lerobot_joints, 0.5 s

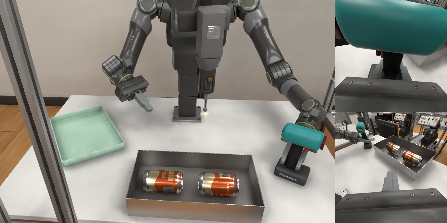R joints 33 20 94 59 -73 -32, 662 -159 158, 57 67 -47, 77 -64 0, 0. L joints 43 25 48 72 -45 -55, 796 297 60, 78 -47 -42, -49 -87 6, 34. Torso joints 666. Camera 1482 -18 657, -85 -8 -53, -8 100 -1
{"right_j1.pos": 32.8, "right_j2.pos": 20.3, "right_j3.pos": 94.3, "right_j4.pos": 59.2, "right_j5.pos": -73.2, "right_j6.pos": -32.4, "right_grip.pos": 0, "left_j1.pos": 43.0, "left_j2.pos": 24.6, "left_j3.pos": 47.6, "left_j4.pos": 72.5, "left_j5.pos": -45.5, "left_j6.pos": -54.8, "left_grip.pos": 31, "t1.pos": 665.8}

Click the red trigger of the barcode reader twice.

{"right_j1.pos": 32.8, "right_j2.pos": 20.2, "right_j3.pos": 94.4, "right_j4.pos": 59.1, "right_j5.pos": -73.2, "right_j6.pos": -32.3, "right_grip.pos": 0, "left_j1.pos": 39.8, "left_j2.pos": 24.4, "left_j3.pos": 58.1, "left_j4.pos": 69.9, "left_j5.pos": -50.8, "left_j6.pos": -50.1, "left_grip.pos": 0, "t1.pos": 665.9}
